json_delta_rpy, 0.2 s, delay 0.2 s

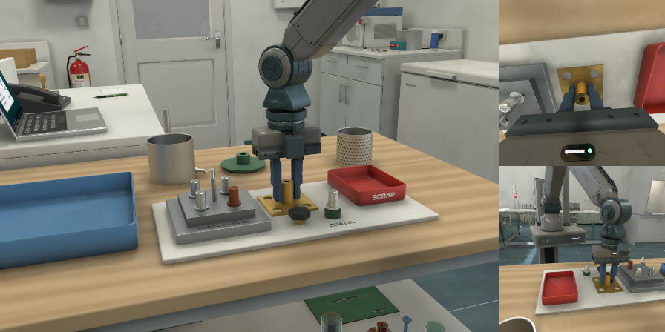R 638 48 32, -1 0 -100, -27 -96 0, 24. Base. Camera 24 495 333, 81 -49 -31, -53 -85 -3

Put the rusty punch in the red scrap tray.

{"arm": {"position": {"x": 0.3, "y": 0.1, "z": 3.0}, "grip": 0.38}}
